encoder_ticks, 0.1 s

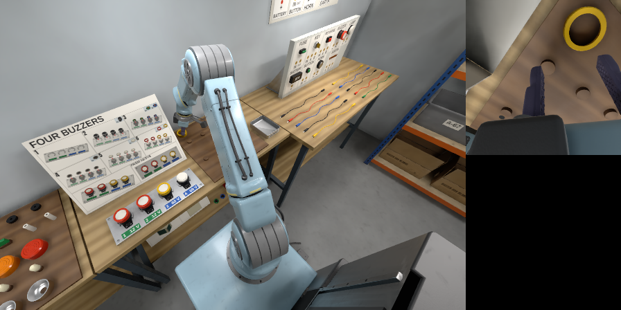R joints 19 43 8 93 0 46 -85, 628 -95 873, 14 20 -97, 77 -63 -2, 54. Torso joints 483. Base. Camera -1 135 1466, 49 -41 -77, -65 -76 0
2261,2540,2135,3104,2048,2572,1083,54,483,0,0,2048

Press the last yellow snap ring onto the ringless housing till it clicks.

2264,2589,2151,3029,2027,2600,1042,54,483,0,0,2048
